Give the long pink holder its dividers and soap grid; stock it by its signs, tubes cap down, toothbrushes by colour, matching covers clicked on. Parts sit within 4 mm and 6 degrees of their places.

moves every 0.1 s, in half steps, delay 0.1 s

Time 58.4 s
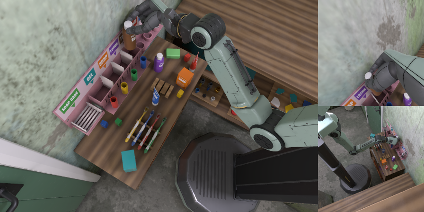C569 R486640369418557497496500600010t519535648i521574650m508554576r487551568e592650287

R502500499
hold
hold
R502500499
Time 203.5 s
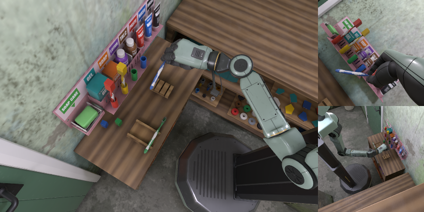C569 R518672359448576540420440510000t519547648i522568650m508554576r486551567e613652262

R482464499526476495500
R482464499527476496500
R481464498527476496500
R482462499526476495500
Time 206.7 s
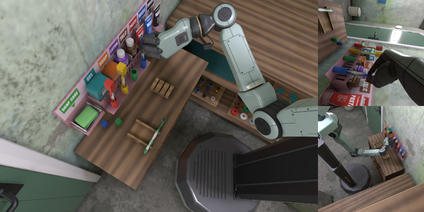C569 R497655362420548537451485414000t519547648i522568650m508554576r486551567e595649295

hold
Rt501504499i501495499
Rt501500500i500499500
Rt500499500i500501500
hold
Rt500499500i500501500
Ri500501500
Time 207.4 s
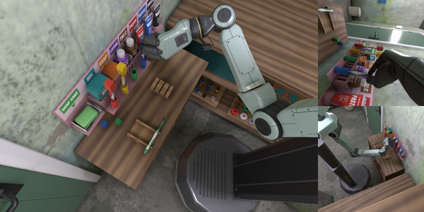C569 R497656362421548537451485414000t519545648i522570650m508554576r486551567e595649295

Rt500495500i499505500m500500501r500500501
Rt501494500m500499506r500498506
Rm500499505r501497508
Ri500501500m500499508r501498508
R513500494t500499500m500500506r500499506
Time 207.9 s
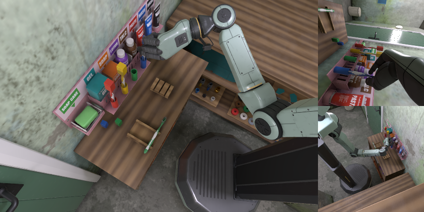C569 R497656361421548537451485414005t519539648i521575650m508552582r486549574e595649295

R534498484t500499500m500500506r500500504
R543506474495506498500
R534518464486516493500m500500502r500500501
R520528462481524491500t500501500i500498500r500500501
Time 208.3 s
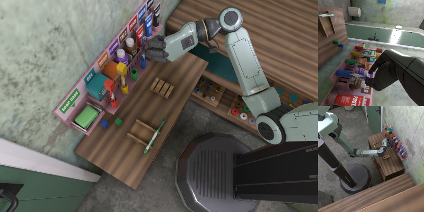C569 R503656358422549538449484416006t519539648i521574650m508552588r487548579e599651290

R510532465478528490500t501504499i501495499m500500499r500500499
R505536467478528490500t500501500i500498500m500500501r500500501
R504536470478528490500t500501500i500498500m500500501r500500501
R504534470478528490500t500504499i500496499m500500499r500500499
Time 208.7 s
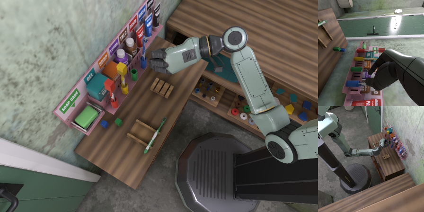C569 R506664351434561543432476431002t520541648i522571650m508552589r486548579e605653277

R503532468478528490500t500499500i500500499m499500500r500501500
R503534468478528490500t500499501i500502501m500500501r500500501
R504536470477526489500r500500501
R504534470477528489500
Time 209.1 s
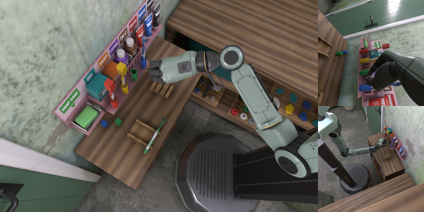C569 R508672344449574544417471452002t520541648i522570650m508552589r486549580e610653269

R504534470478528490500
R504534470476528491500
R504534471476528491500
R504536471478528490500
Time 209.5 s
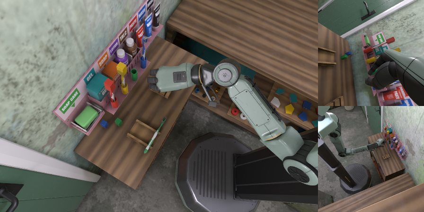C569 R510681336467586538406473480003t520540649i521572651m508552590r487549580e616652263

R503536472478528490500
R503534472478528490500
R504534471477528489500
R504536471475528489500
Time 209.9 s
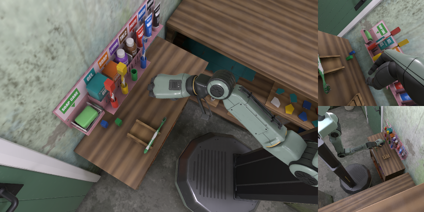C569 R511690330481594528402479505003t520540649i521572651m508552590r487549580e619652263

R503536472476528491500
R503536472478526490500
R505536473477526489500
R505536473477528489500
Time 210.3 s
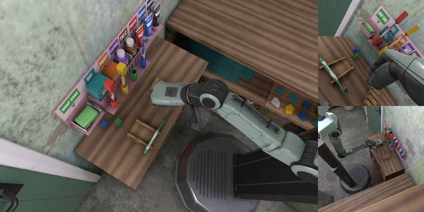C569 R512697324492598516404488526003t520540649i521572651m508552590r487549580e619652265

R505538473478528490500
R505536473476528491500
R505536473475528489500
R502532477480526490500
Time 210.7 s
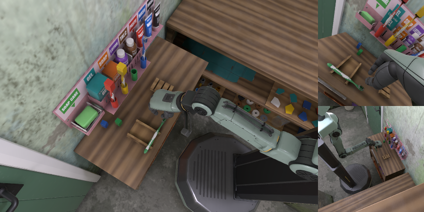C569 R514706317501600498412502547003t520540649i521572651m508552590r487549580e617652266

R502528481483520492500
R503520488489512496500
R501508493495508498500
R501504497
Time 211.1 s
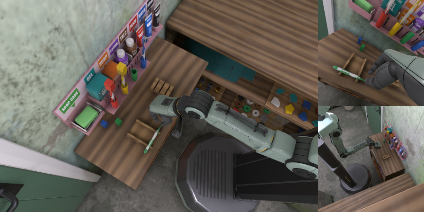C569 R515712312506599485421514559003t520540649i521572651m508552590r487549580e615652268

R502502499
hold
hold
R501522497499500498500
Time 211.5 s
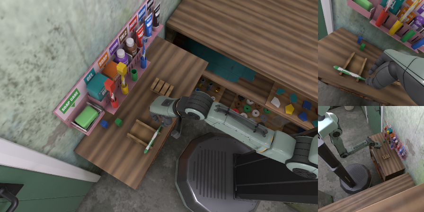C569 R515712312506599484421514560003t520540649i521572651m508552590r487549580e615652268

R500544496
R500546496499500498500
R501538497501498497500
R502524499
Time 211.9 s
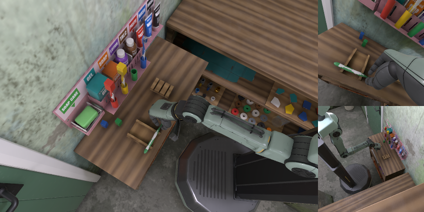C569 R515721311508598483422516560003t520540649i521572651m508552590r486549580e615652268

R500512500500500500500t500503500i500496500
R500506500t500506500i501493500
Rt500506500i501492500
Rt500506500i501494499
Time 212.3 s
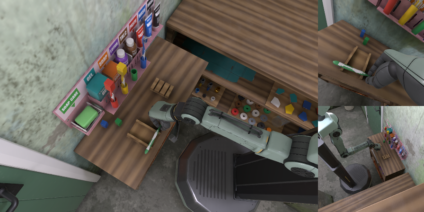C569 R515723311508598484421517560000t520544649i522567652m508552590r486549580e614652269

Rt500503499i501494498m500500499r500500499
Rt501508497i501493497m500500497r500500497
Rt501514495i501491497m500499496r500500496
R500496500t502515495i501493497m500500496r500500496
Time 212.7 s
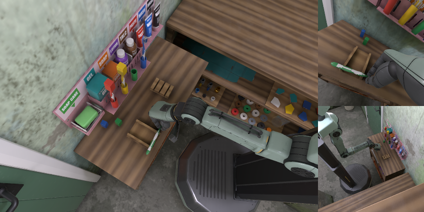C569 R515723311508598484421516560000t519542650i523562650m508552588r487549578e614652269

R500470500t502513496m500500496r500500497
R500440500m500500496r500500497
R490420507508494503500i501494497m500500496r500500497
R481410516516488506500m500500496r500501497
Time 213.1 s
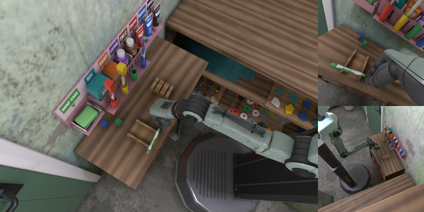C569 R515714311508599485421515559000t519542649i522562650m508552582r487549574e615652268

R473410522523482507500m500500496r500501497
R468416526526478508500
R466420527528478509500m500501497r500501497
R470426525528478509500
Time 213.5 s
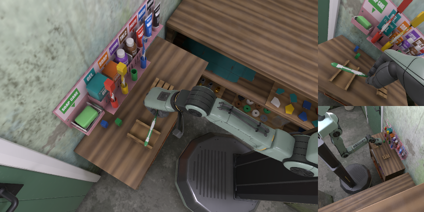C569 R509695317502600504413500549000t519542649i522562650m508552578r487550570e614653269

R477436522528478509500
R481444522529478511500t503514496i501495498m500501499r500501499
R486452517529476511500
R490458516528476509500
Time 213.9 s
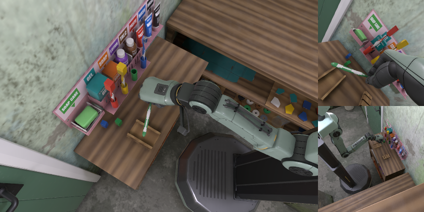C569 R503681323493596526406484531000t519542649i522562650m508554576r486551568e613653270

R492464515529478511500
R493468514527478512500
R495468513527478512500
R497470512529478511500
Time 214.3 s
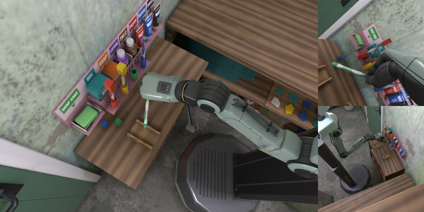C569 R501671327477586545404471507000t520542649i523562650m508554576r486551568e617652267

R495470513529478511500
R496470515528478509500
R496470515528478509500
R496470515529478511500
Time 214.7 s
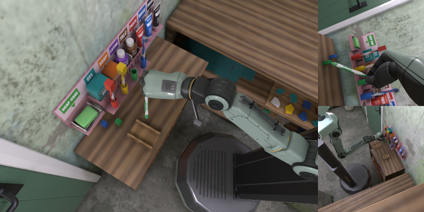C569 R499664331463572558408466484000t520542649i523562650m508554576r486551568e620652264

R496472515529478511500
R496472515527478510500
R494472516527478510500
R495474518528478509500
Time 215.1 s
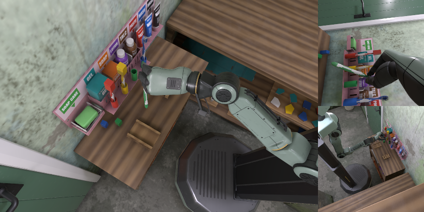C569 R497657334447556564415464461000t520542649i523562650m508554576r486551568e620652263

R495474518528478509500
R495472518528478509500
R495470518529476511500
R495470518529476511500
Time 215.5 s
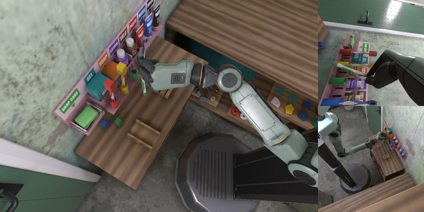C569 R496651338435540564424469443000t520542649i523562650m508554576r486551568e617652263

R494470520529478511500
R494470520529478511500
R493470519528478509500
R493472519528478509500
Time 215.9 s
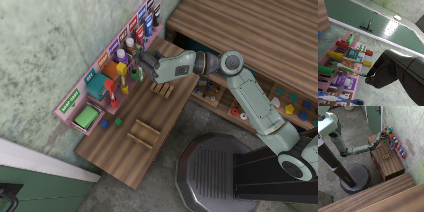C569 R494643342421520558439478424000t520542649i523562650m508554576r486551568e611653267

R488482521523482507500t503515495
R481498520515488504500
R483506515
R490506507
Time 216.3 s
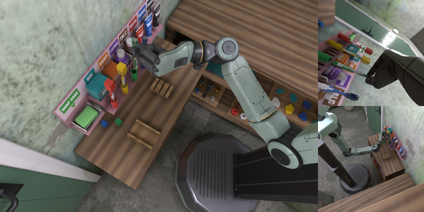C569 R490640346414508550449487415000t520542649i523562650m508554576r486551568e605653276

R496502502500500500500
hold
R500500500
hold
hold
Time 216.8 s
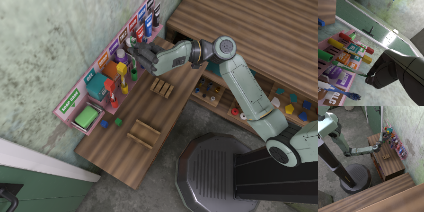C569 R490640346414508550449487415000t520542649i523562650m508554576r486551568e604653277

R499502498499494503500
R497506499496488506500
R498508501494490505500
R499510503
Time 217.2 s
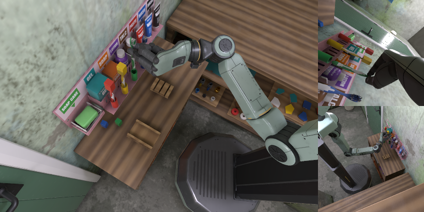C569 R489641346412506546453485413000t520542649i523562650m508554576r486551568e603652278

R500518500
R500530500
R500544500
R500554500
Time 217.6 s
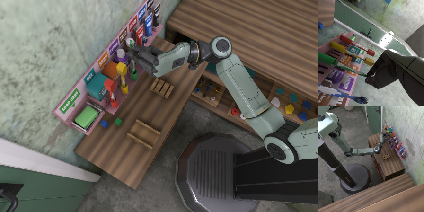C569 R489645346411506545455483412000t520542649i523562650m508554576r486551568e603652279

R500550500
R500534500
R500518500
hold
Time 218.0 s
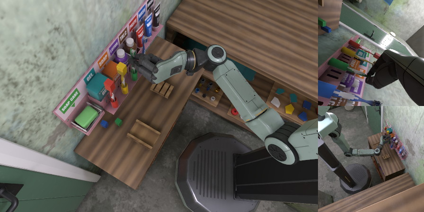C569 R489655346411506545455483412000t520542649i523562650m508554576r486551568e603652278

hold
R500502500
Rt503512496i500498499
Rt501505499
Rt500499500i500500501
Ri500501500
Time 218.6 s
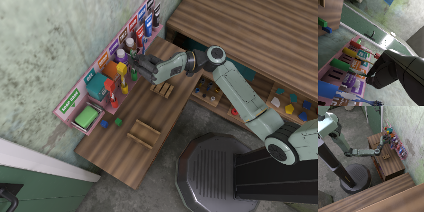C569 R489656346411506545455483412000t519542649i522563650m508554576r486551568e603652278

Rt501500500i500501500
Rt501499500
Rt501498500i500502501
Rt500494500i499506501m500499503r500499502
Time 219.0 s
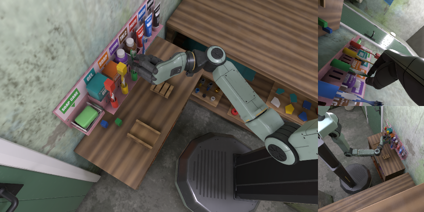C569 R489656346411506545455483412000t519540649i522565651m508554576r486551568e603652278

Rt500494499i499511500m500499507r500499506
Rt500497500i499510500m500500507r500497508
Rt500500499m500500507r500498508
Rt500502500i500500499m500500506r500499506
